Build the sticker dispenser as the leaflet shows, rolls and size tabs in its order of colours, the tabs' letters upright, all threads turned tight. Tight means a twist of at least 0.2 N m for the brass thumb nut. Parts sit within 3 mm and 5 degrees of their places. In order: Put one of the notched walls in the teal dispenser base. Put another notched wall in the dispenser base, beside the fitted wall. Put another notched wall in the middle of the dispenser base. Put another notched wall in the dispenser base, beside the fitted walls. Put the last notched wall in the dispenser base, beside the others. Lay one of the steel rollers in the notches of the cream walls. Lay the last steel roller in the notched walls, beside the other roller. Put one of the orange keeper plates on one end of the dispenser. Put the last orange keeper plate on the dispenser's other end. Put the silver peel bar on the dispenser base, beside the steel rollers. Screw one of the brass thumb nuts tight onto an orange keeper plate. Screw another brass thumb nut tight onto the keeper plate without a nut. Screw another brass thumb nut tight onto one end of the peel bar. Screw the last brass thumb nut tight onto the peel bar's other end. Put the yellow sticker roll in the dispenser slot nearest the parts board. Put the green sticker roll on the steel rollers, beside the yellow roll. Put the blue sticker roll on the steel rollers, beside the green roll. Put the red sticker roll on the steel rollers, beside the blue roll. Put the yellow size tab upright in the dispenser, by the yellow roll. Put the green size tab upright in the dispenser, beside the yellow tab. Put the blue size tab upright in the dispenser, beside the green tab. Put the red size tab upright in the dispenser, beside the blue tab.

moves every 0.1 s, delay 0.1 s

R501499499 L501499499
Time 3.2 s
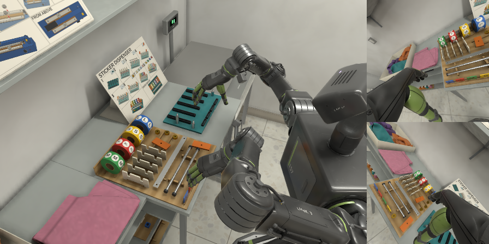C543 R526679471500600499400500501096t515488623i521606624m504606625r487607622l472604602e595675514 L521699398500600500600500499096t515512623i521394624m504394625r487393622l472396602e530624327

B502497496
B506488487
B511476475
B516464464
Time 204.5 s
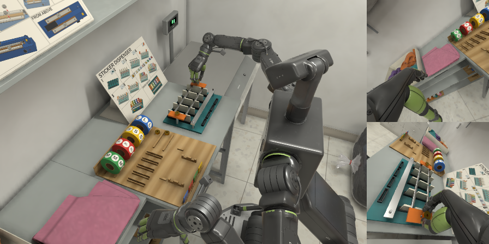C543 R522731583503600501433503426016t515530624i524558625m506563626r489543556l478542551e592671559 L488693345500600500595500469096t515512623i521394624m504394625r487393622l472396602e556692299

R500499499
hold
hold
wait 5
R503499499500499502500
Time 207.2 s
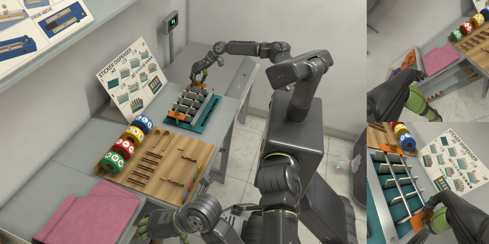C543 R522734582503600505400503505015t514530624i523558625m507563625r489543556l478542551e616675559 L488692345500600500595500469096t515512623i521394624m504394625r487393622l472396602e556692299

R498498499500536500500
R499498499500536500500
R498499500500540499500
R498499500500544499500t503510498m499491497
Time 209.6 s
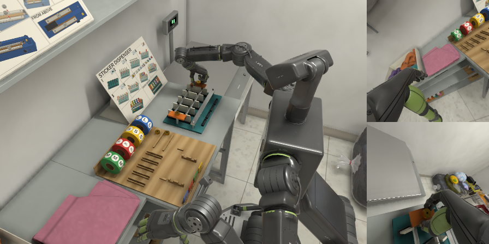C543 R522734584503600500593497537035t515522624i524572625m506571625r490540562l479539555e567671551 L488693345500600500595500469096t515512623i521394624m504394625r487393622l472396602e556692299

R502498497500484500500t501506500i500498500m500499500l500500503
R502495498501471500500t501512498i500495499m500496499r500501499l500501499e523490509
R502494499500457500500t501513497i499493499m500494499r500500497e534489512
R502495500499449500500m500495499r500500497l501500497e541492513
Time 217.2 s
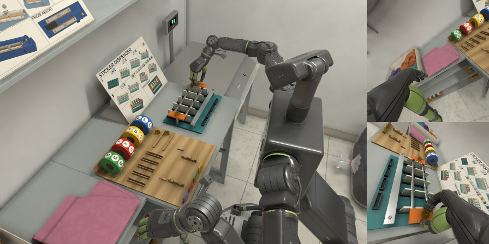C543 R523734584503600500430502428020t516530625i524565626m506564626r490540566l479539559e593675559 L488693345500600500595500469096t515512623i521394624m504394625r487393622l472396602e556691299

Rt500505498i500497499m500498499r500500499
Rt500510497i499496499m500496498r500500497l501501498
Rt501512497i499495499m500495498
R500499500500501499500r500500497l501500497
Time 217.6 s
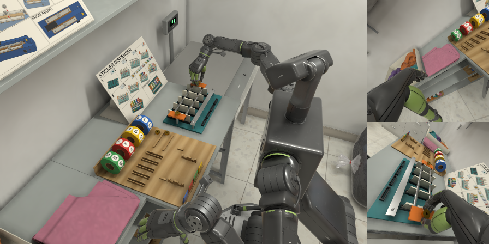C543 R523734584503600500434502425018t515530624i524563625m506563625r490540564l479539558e592676559 L488693345500600500595500469096t515512623i521394624m504394625r487393622l472396602e556691299

R500499500500510499500t501511497m500494498r500500497l500500498
R501499500500521500500r500500497l500500498
R501498500501532500500t500507498i500497499m500496499r500500497l500500498
R501498499501542500500t501508498r500500497l501501498
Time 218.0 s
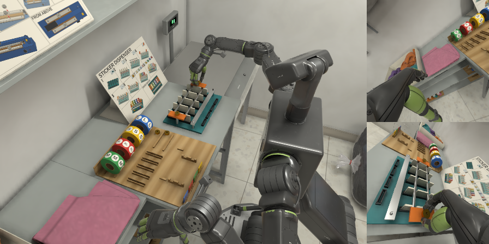C543 R523734584504600500415504447017t515531624i524563625m506563625r490540560l479539555e601675560 L488693345500600500595500469096t515512623i521394624m504394625r487393622l472396602e556691299

R502498499500544501500t501509498i499496499m500495498l500501498
R502497499500540501500t502511497i499495498m499494497r500501498l500501498
R501497498500537500500m499493497r500501498l500501498
R500498498500537500500t502509497
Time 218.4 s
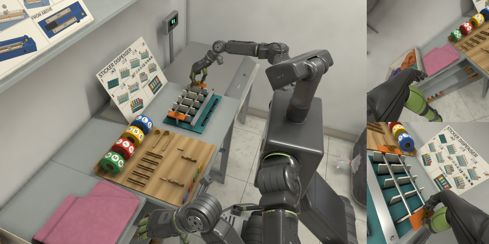C543 R523735584504600499400504507017t515532624i524563625m506564625r490540558l479541552e615676559 L488693345500600500595500469096t515512623i521394624m504394625r487393622l472396602e556691299

R500497497500537500500r500501499l500501499
R500497497501537500500l500501499
R500498497501539499500
R500498497500541499500t503508498m500492497r499501499
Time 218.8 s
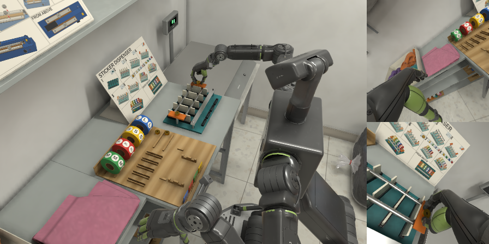C543 R523734583503600500421503561016t515533623i524564625m506565626r490541557l478542551e616676559 L488692345500600500595500469096t515512623i521394624m504394625r487393622l472396602e556691299

R500499497500545499500e476495502
R500499497501549499500
R500500497501551499500i498493499r500501500e457492501
R499500498500553499500
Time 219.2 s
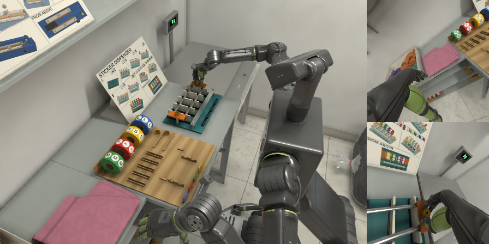C543 R523734583502600500481500598016t516534623i525565625m505565625r490542556l478542551e603674560 L488692345500600500595500469096t515512623i521394624m504394625r487393622l472396602e556691299

R500500498500553498500
R500501498500553498500e449497492
R500501498500553498500
R500501498500553498500
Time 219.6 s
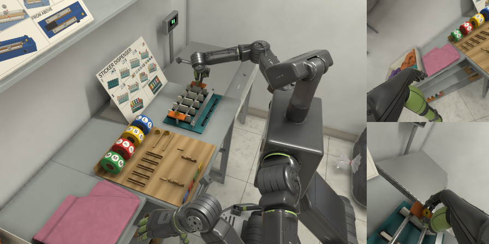C543 R522733583502600501557498582016t517533624i524564626m505564625r490543556l478542551e582673557 L488692345500600500595500469096t515512623i521394624m504394625r487393622l472396602e556691299

R500502498500546499500t499507498i498492497e461505487
R501502498499535499500
R501501498499522499500t499504499i499497499m500497499
R502501497499510499500t500501500i500501501m500501500
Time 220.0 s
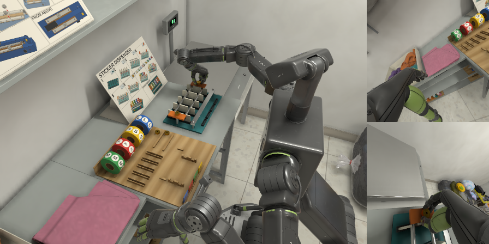C543 R522733584502600501590497543016t517532624i524563625m505562625r490543556l478542551e570674553 L488693345500600500595500469096t515512623i521394624m504394625r487393622l472396602e557691299

R502501497499495499500t500498500i500503501m500503500
R502500498499482499500t500496500i500504500m500505500
R502498499500468500500t499494500i500505499m500506500r500499502l500499502
R501496499500456500500t498494500r500497503l501498503e535493512
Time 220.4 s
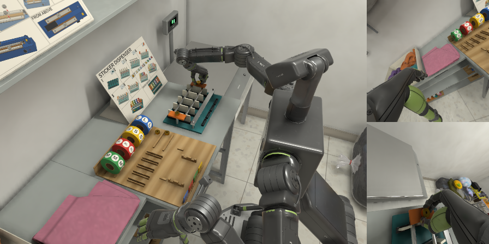C543 R522733583503600501578497562025t517528624i524569626m505568625r490542557l478542551e575674555 L488693345500600500595500469096t515512623i521394624m504394625r487393622l472396602e557691299

R501495500499450500500t499496500i500502499m501502500r500498506l501498506e541493512
R501496500499448500500i500499500r500499504l500499503e544496510 Le498503500
R501497500500448500500t499500500r500500503e547500508
R502498499500448500500r500500502l500500502
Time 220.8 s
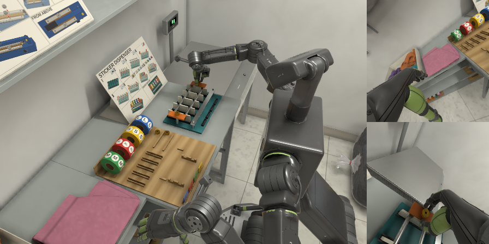C543 R522733583503600500521499598031t516524624i524570625m506570625r490540562l478540556e594672559 L488693345500600500595500469096t515512623i521394624m504394625r487393622l472396602e556692299

R501497500500448501500r500500502
R501498501499448501500r500500502
R500499501499451501500r500500502l500500502
R500499501500456501500r500500502
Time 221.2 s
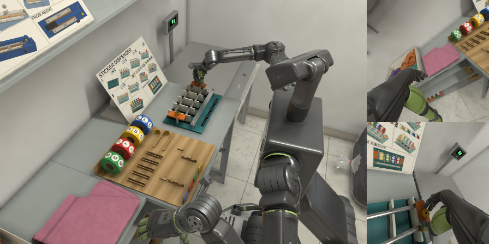C543 R523733583504600500438502578030t515525624i524569625m506570625r490540565l478540558e613675559 L488692345500600500595500469096t515512623i521394624m504394625r487393622l472396602e556692299

R500498502500459501500
R500498503499461501500l501499501
R500499503499463501500
R500500502500464500500
